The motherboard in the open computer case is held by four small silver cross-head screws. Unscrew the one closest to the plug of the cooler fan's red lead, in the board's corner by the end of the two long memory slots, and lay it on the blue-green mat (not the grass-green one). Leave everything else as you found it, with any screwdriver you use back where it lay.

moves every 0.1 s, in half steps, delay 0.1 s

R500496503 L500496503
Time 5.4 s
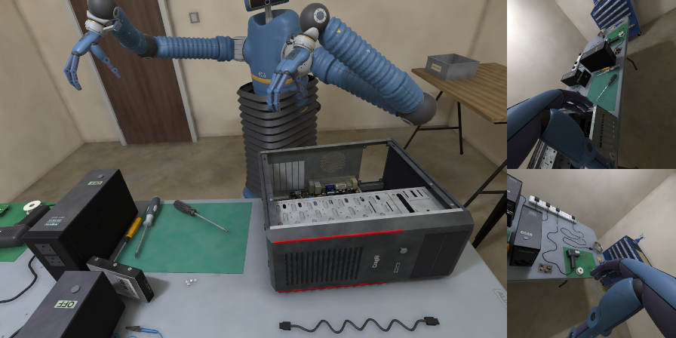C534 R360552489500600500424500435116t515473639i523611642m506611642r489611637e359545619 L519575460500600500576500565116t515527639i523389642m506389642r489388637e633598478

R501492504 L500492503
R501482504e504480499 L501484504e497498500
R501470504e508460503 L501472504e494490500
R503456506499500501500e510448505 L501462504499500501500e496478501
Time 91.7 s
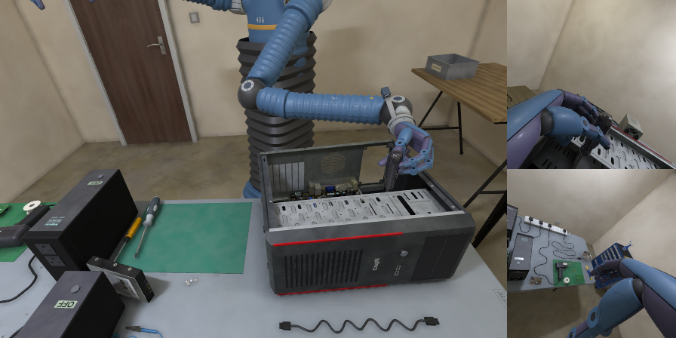C534 R359493489500600500424500435116t515473639i523611642m506611642r489612637e368472625 L572591384439528426425507565029t515481645i524437642m506438641r490464558e485575503

L487500509503432500500t499483500i497511496m500509496e385372526
L487500507501430501500i498511496e401352514
L484500504500426500500e419372522
L484500504501430499500e441432539
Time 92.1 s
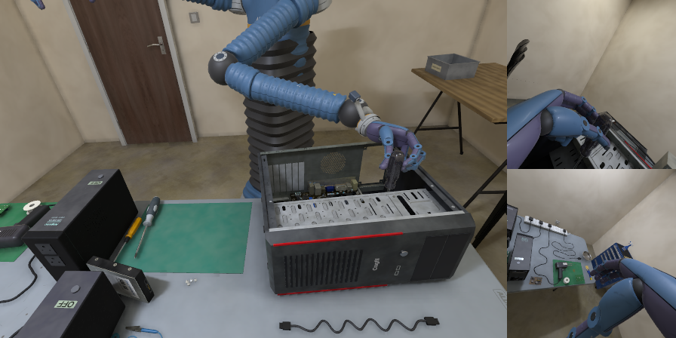C534 R359493489500600500424500435116t515473639i523611642m506611642r489612637e368472625 L572591384482527405402507520029t515481645i524437642m507438641r490464558e464548508

L487500504503440500500e464512555
L490500501504446502500
L489502500503446503500
L486504500501446501500
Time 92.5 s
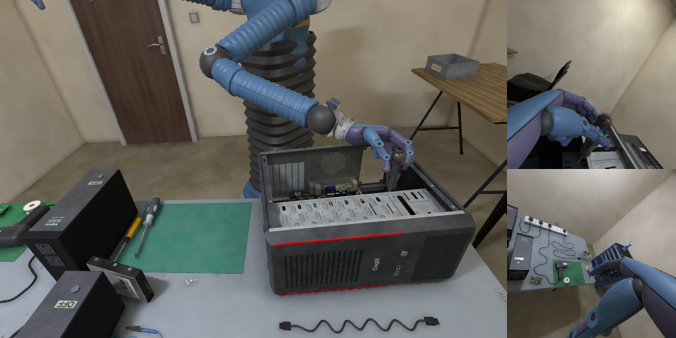C534 R359493490500600500424500435116t515473639i523611642m506611642r489612637e368472625 L572591384522529407402507479029t515481645i524437642m507438641r490464558e460558519

L484506498500444500500e546610528
L487506495500438500500e549560485
L490504493500432500500e551522446
L492504488501430499500e562506423
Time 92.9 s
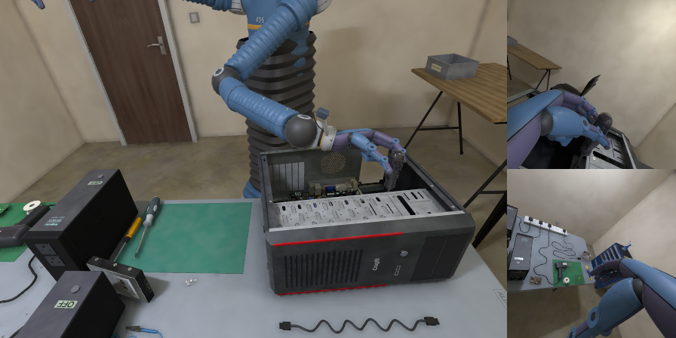C534 R359493490500600500424500435116t515473639i523611642m506611642r489612637e368472625 L571591384560529425421506439029t516481645i524437642m507438641r490464558e468571518

L493504487501430499500e576502406
L496502490500440500500e579500412
L500502494501456501500e569504430
L501502499501474501500
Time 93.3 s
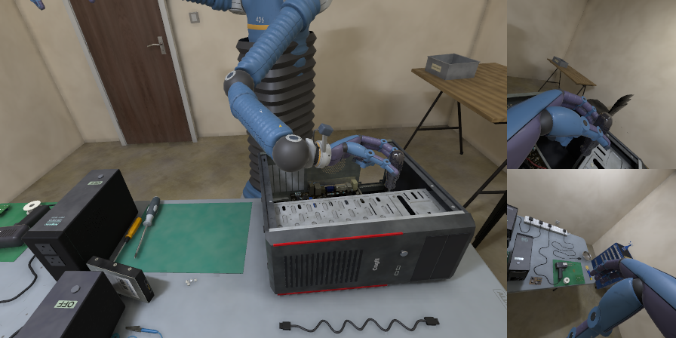C534 R359493489500600500424500435116t515473639i523611642m506611642r489612637e368472625 L571591383586528457453507412029t516481645i524437642m507438641r490464558e482571502

hold
L498502504
hold
hold
